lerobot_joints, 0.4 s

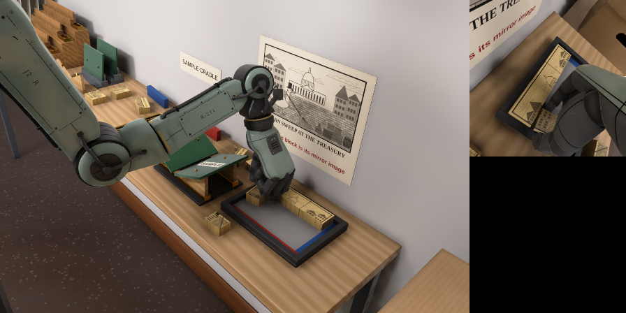R joints 42 18 94 -18 -107 70, 441 -374 44, 15 29 -95, -45 -83 -33, 26, tips 19 25 149, 19 87 150, 8 53 89, -13 48 79. Torso joints 612. Base. Camera -346 -540 646, 80 25 -55, 32 -95 5
{"j1.pos": 42.0, "j2.pos": 17.5, "j3.pos": 94.2, "j4.pos": -18.3, "j5.pos": -106.6, "j6.pos": 69.9, "grip.pos": 22, "thumb_x.pos": 19.4, "thumb_y.pos": 25.4, "thumb_z.pos": 148.7, "index_x.pos": 19.3, "index_y.pos": 87.3, "index_z.pos": 149.8, "middle_x.pos": 8.3, "middle_y.pos": 52.6, "middle_z.pos": 89.3, "ring_x.pos": -13.4, "ring_y.pos": 48.0, "ring_z.pos": 79.4, "t1.pos": 611.8, "forward.pos": 0.0, "left.pos": 0.0, "turn_left.pos": 0.0}

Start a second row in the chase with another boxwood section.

{"j1.pos": 41.6, "j2.pos": 16.4, "j3.pos": 98.8, "j4.pos": -22.7, "j5.pos": -108.4, "j6.pos": 67.9, "grip.pos": 21, "thumb_x.pos": 19.2, "thumb_y.pos": 25.5, "thumb_z.pos": 148.7, "index_x.pos": 19.5, "index_y.pos": 86.5, "index_z.pos": 149.9, "middle_x.pos": 8.1, "middle_y.pos": 52.9, "middle_z.pos": 88.7, "ring_x.pos": -13.4, "ring_y.pos": 48.0, "ring_z.pos": 79.5, "t1.pos": 611.8, "forward.pos": 0.0, "left.pos": 0.0, "turn_left.pos": 0.0}
